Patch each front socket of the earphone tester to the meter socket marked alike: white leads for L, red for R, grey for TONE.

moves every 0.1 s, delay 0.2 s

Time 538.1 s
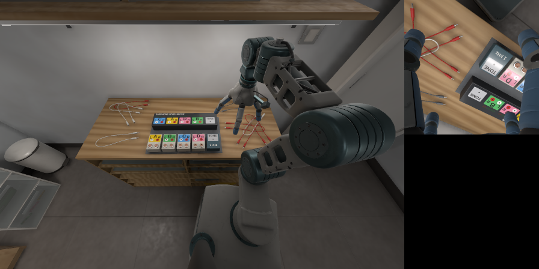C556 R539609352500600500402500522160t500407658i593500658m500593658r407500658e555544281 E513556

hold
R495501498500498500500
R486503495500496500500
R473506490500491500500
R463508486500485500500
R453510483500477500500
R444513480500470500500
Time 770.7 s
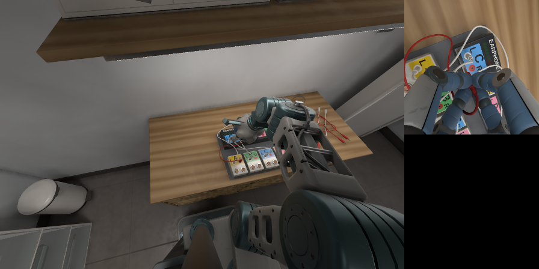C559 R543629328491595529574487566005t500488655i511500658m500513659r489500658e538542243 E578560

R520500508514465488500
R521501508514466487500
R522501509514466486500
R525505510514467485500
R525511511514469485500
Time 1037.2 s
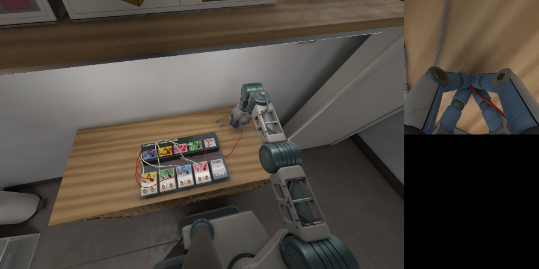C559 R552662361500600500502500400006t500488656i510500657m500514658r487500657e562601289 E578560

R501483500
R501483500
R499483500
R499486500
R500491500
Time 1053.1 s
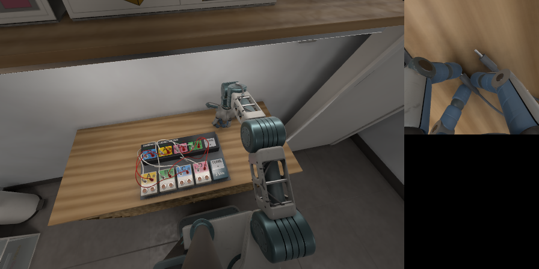C559 R531666368500600500587500549120t500468658i511500659m500607651r486500659e543581299 E578560

Rt500499500
hold
hold
R501499499499496500500
R501494499499491500500
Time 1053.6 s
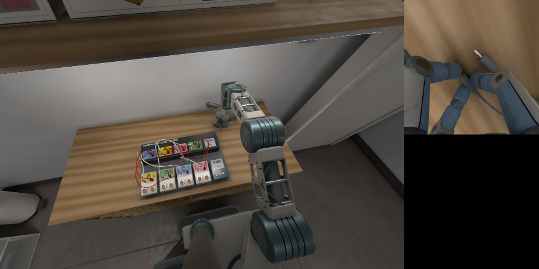C559 R531666368500600500587500549121t500467657i510500658m500607651r485500659e542581299 E578560

R500490500500483500500
R500489500500477500500t500500501i503500500
R500493500500476500500i506500500
R500498500500478500500i507500501
R500500499500486500500i504500499
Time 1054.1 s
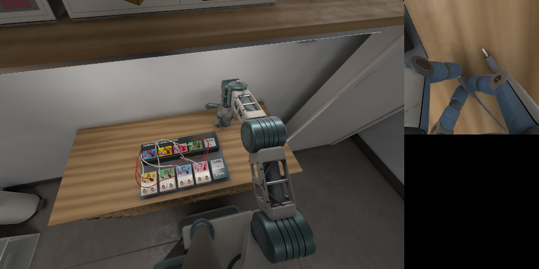C559 R531662368500600500571500571121t500467657i507500656m500607651r481500661e543580299 E578560

Ri499500499
Ri493500498r504500499
R500499500500500500500
hold
hold
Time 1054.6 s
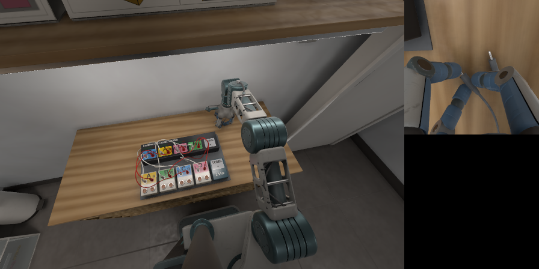C559 R531662367500600500558500581121t500467658i512500657m500607651r486500659e543580298 E578560

Ri492500497m500489505r512500493
Ri489500496m500491504r513500493
Rm500481509
Ri487500494m500481507
Ri484500492m500480507
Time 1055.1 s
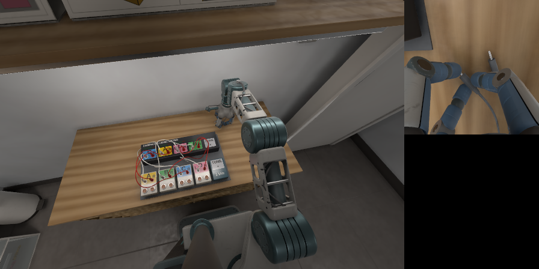C559 R531662367500600500558500581113t500467658i512500658m500599655r487500659e543580298 E578560

Ri483500490m500480505
Rm500480504
Rm500480503
Ri484500490m500480502
Ri484500490m500480500
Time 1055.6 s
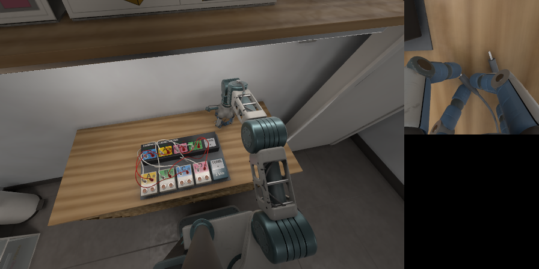C559 R531662367500600500558500581084t500467658i509500658m500570664r485500659e543580298 E578560

hold
hold
Ri498500498m500493498
Ri497500498m500480497
Ri496500497m500481497
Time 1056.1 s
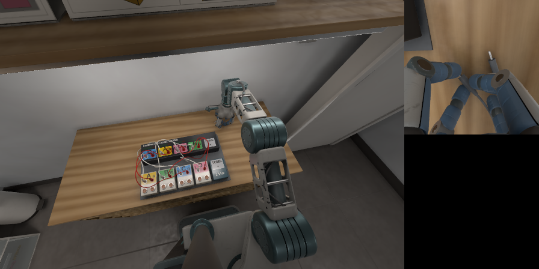C559 R531662367500600500558500581062t500467658i508500657m500548664r484500660e543580298 E578560

Ri491500495m500484497
Ri486500493m500485497
Ri484500492m500486497
Ri484500491m500486497
hold
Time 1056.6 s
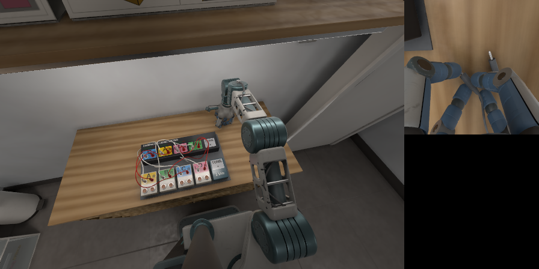C559 R531662367500600500558500581042t500467658i512500658m500528661r487500659e543580298 E578560

hold
Ri495500498m500492497
Ri492500497m500488496
Ri489500495m500484493
Ri485500493m500491496
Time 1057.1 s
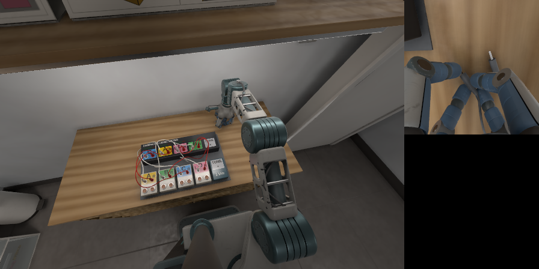C559 R531662367500600500558500581034t500467658i511500658m500520660r486500659e543580298 E578560

Ri484500491m500493497
Ri483500490m500493497
hold
hold
hold
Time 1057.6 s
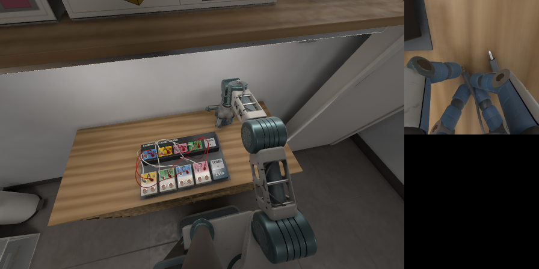C559 R531662367500600500558500581028t500467658i510500658m500514658r486500659e543580298 E578560

Rt500513502i495500497m500500499
Ri493500496
Rt500515500i491500494m500500499
Rt500510498i488500493m500498499
Rt500509497i485500491m500497499
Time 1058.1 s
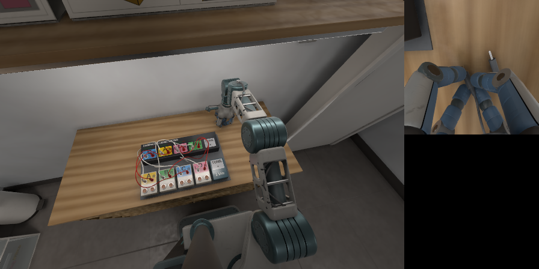C559 R531662367500600500558500581018t500478660i511500658m500515658r486500659e543580298 E578560

Rt500513495i483500490m500496498
hold
hold
Rt500504498i495500498m500498500
Rt500503498i494500498m500496500
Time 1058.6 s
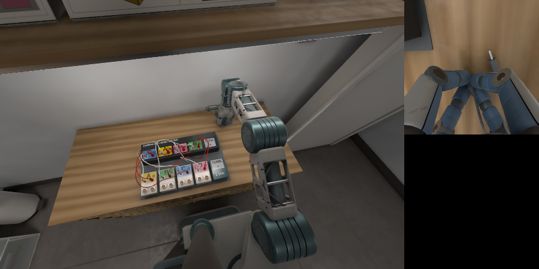C559 R531662367500600500558500581011t500485658i510500657m500515658r485500659e543580298 E578560

Ri492500497m500495499
Rt500505497i489500496m500493499
Rt500506496i487500494m500492497
Rt500512494i483500490m500481489r521500488
Rt500523486i468500475m500465474r537500474
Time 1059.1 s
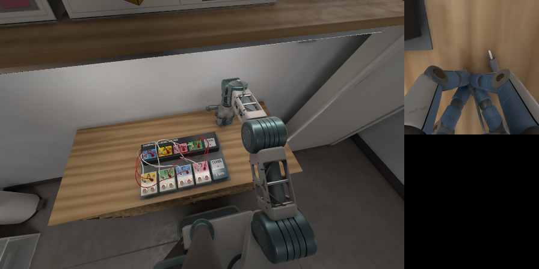C559 R531662368500600500558500581011t500485658i510500658m500515659r485500659e543580298 E578560

Rt500530479i457500461m500455460r548500459
hold
Ri459500462
Rm500456462
R500501500
